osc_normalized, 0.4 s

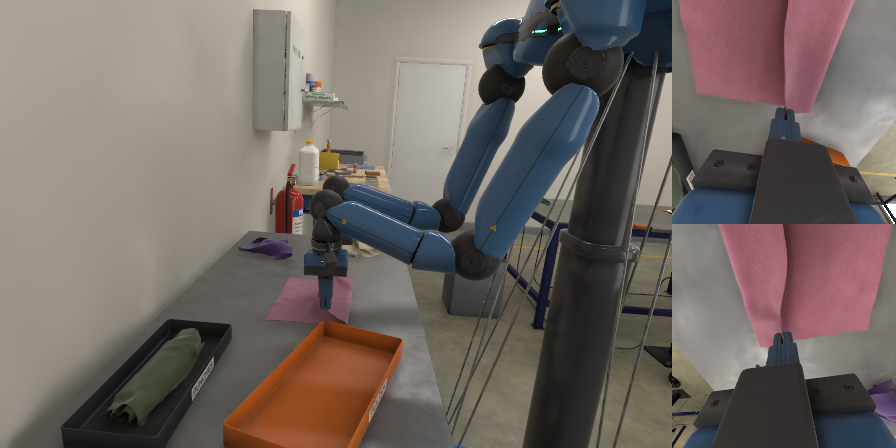R 484 -161 56, -5 0 -100, 100 0 -5, 2. L 487 78 56, -4 0 -100, -100 0 4, 2. Base. Camera 417 973 469, 6 -97 -24, -100 -8 5

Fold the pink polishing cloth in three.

[0.102, 0.003, -0.140, 0.002, 0.145, -0.001, 1.00, 0.103, 0.005, -0.138, 0.000, 0.149, -0.002, 0.90, 0.000, 0.000, 0.000]
